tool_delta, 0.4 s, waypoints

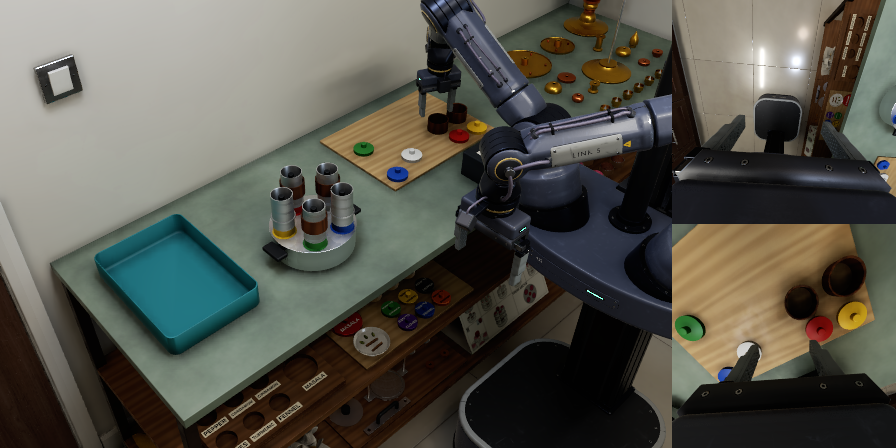R 259 1094 1724, 0 100 0, 96 0 29, 72. L 247 882 906, 0 100 0, -66 0 75, 110. Base. Camera 2011, -1 66 75, 100 2 0

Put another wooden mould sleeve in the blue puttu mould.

R588610534499500513500 L499500500500500500500 B500500500
